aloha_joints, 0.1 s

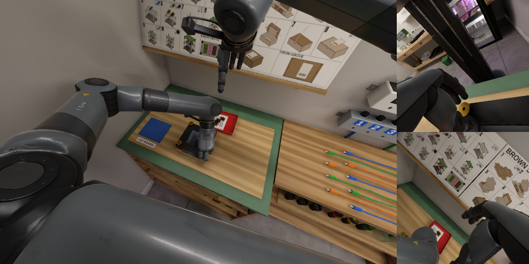R joints 96 44 -62 101 -111 93 -106, 504 48 454, 0 0 -100, 100 0 0, 96, tips 17 -13 122, 29 106 123, 6 107 125, -18 107 121. L joints 62 45 -80 99 109 -80 -103, 412 82 106, -1 0 -100, 95 30 -1, 32, tips 16 -22 123, 26 -70 124, 6 -71 124, -13 -41 60. Torso joints 770. Base. Head 16 56. Camera 119 20 713, 54 15 -83, 28 -96 0
[1.085, 0.785, -1.403, 1.727, 1.909, -1.397, -1.797, 0.34, 0.016, -0.022, 0.123, 0.026, -0.070, 0.124, 0.006, -0.071, 0.124, -0.013, -0.041, 0.060, 1.667, 0.767, -1.077, 1.759, -1.938, 1.631, -1.841, 1.00, 0.017, -0.013, 0.122, 0.029, 0.106, 0.123, 0.006, 0.107, 0.125, -0.018, 0.107, 0.121, 0.770, 0.000, 0.000, 0.000, 0.279, 0.977]

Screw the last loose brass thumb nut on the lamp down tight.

[1.013, 0.933, -1.369, 1.856, 1.902, -1.120, -1.446, 0.35, 0.016, -0.021, 0.123, 0.026, -0.072, 0.125, 0.006, -0.072, 0.125, -0.013, -0.040, 0.066, 1.666, 0.768, -1.077, 1.761, -1.938, 1.632, -1.841, 1.00, 0.017, -0.013, 0.122, 0.029, 0.106, 0.124, 0.006, 0.107, 0.125, -0.018, 0.107, 0.121, 0.771, 0.000, 0.000, 0.000, 0.280, 0.977]
